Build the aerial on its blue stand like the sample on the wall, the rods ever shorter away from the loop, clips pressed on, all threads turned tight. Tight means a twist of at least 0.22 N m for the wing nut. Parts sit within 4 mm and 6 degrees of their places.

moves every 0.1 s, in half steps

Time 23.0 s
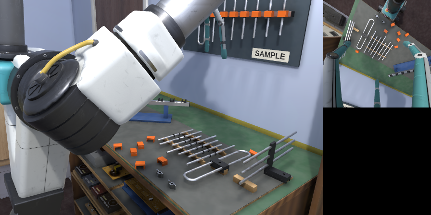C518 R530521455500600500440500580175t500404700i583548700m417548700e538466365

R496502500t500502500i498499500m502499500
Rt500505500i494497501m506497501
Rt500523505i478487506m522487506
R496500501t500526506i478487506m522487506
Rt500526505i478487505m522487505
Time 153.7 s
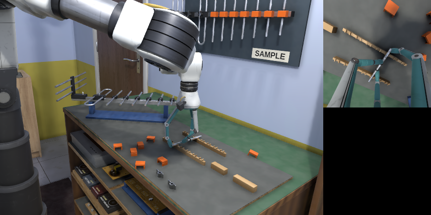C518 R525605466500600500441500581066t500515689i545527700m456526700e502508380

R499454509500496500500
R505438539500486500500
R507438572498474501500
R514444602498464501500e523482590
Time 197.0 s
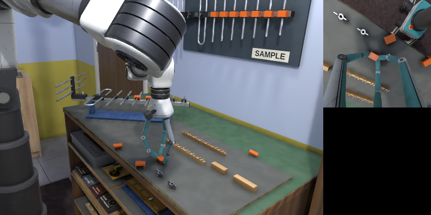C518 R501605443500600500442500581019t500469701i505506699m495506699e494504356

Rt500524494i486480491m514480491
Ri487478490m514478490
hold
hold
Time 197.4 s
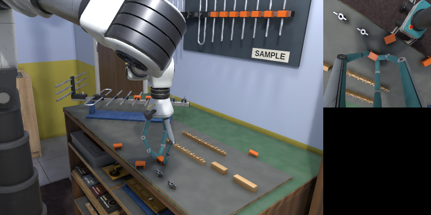C518 R501605443500600500442500581018t500467701i505504699m495504699e494504356

R498480501
R498458507
R502444538500492500500e516482519
R504444569498482501500
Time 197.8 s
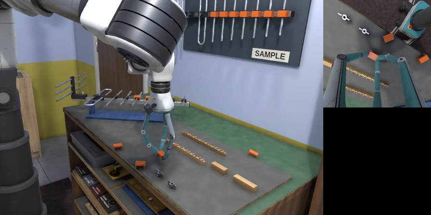C518 R501599444500600500441500581018t500466701i505503699m496504699e495502357

R509452600498476501500
R510460612500472500500
R509464615500472500500
R507466616500470500500
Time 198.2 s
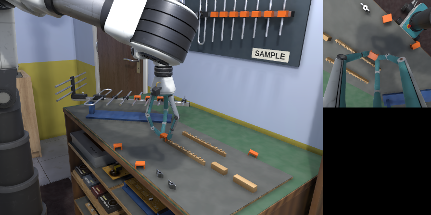C518 R503591463500600500429500570018t500466701i505503698m496504699e501504373

R509466615499470498500
R509468617499470498500
R509466617502472499500
R509466617502472499500
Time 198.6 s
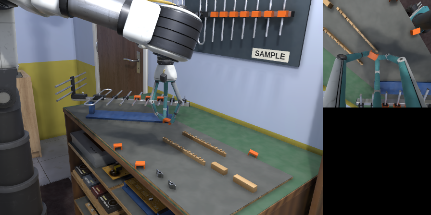C518 R505586484500600499417500556018t500466701i505503698m496503699e506506393

R509466615502472499500e509484606
R509468615501472497500
R509470617501472497500
R509472617502470499500
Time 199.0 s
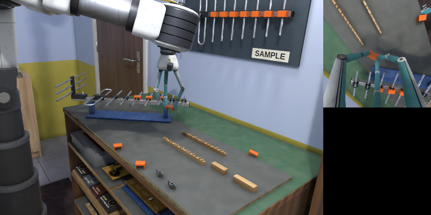C518 R507580505500600500408500540018t500466701i505503698m496503699e507503413

R510478619500470500500
R510486619500470500500
R507494616501472497500
R508500607501474497500
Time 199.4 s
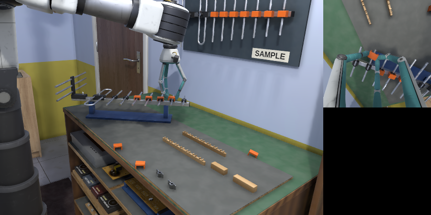C518 R510577526499600499403500523018t500466701i505503698m496503699e503501435

R506500586501478497500
R504500561502484499500
R500500532
hold
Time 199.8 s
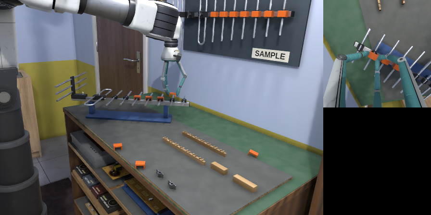C518 R511577539499600499401500512018t500466701i505503698m496503699e497500448

hold
R498502501501500497500
R498502501
hold
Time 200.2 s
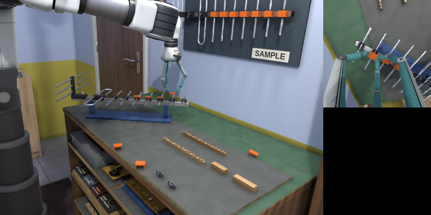C518 R511577539500600500401500512018t500466701i505503698m496503699e497500448

R497500499500500500500
hold
hold
hold
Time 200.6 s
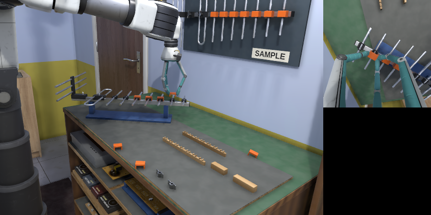C518 R511577539500600500401500512018t500466701i505503698m496503699e497500447

R494512500499500498500
R492522501499498498500
R492530501
R496530500
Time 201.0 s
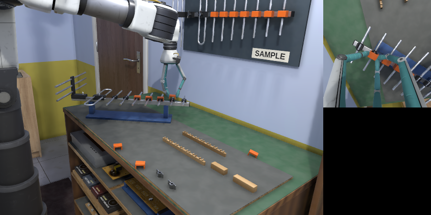C518 R511579539501600500401501511018t500466701i505503698m496503699e497501448

R497530499
R497526499
R496524501
R498526501
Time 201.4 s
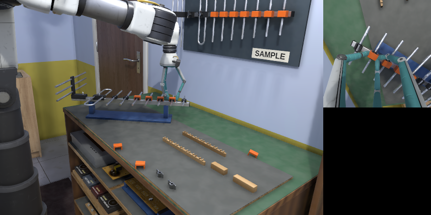C518 R511583539502600500401502511017t500466701i505503698m496503698e496503448

R498526501
R497522499t500510498i498498500m502498500
R499514496t500516496m502497499e503496501
R499504496t500521495
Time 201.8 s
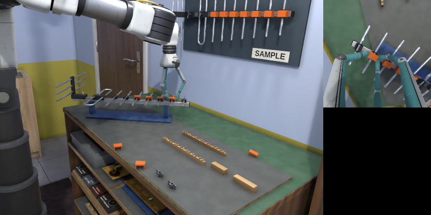C518 R511583539502600500401502511019t500468700i505506699m495506699e496503449

R497498497t500524494i497497499
R493494498t500523494i498496499m503495499
R490494497t500523494i498496499
hold
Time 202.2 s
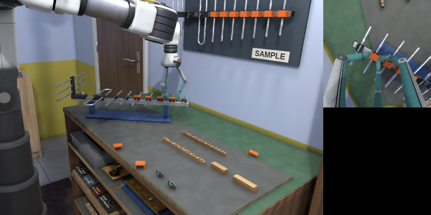C518 R512583539501600500401501511020t500471699i505508700m494508700e497502448

hold
hold
Rt500483500i500499500m501500500
Ri500499500m501500500
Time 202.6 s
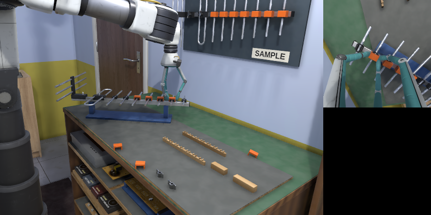C518 R511583539501600500401501510024t500465699i506508700m494508700e497502448

R491498499t500482500i500501500
Rt500490500i501500500m499500500
Rt500501500i502499500m498498500
Rt500505500i502497500m497498500
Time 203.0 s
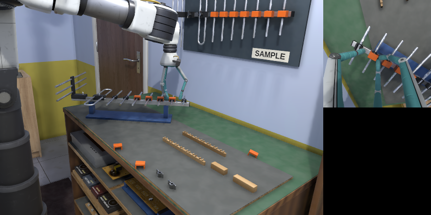C518 R511582539501600500401501511032t500453700i507507700m493507700e497502448

Rt500506500i502498500m498498500
Rt500503500m498499500
hold
hold
R499476498
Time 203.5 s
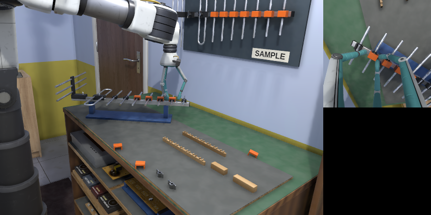C518 R511582539501600500401501511030t500457700i508506700m491506700e497502448

R505456491499502498500
R529456465499506498500
R553476434500510500500i501500500
R573496411500514500500
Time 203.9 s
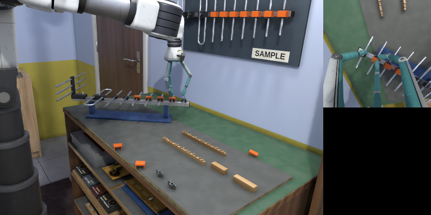C518 R517576532501600500401502515030t500457700i509506700m491506700e500499442

R580510402501514502500
R580518402500514500500e527500421
R579522405500514500500e521500423
R577528405500516500500e517502429
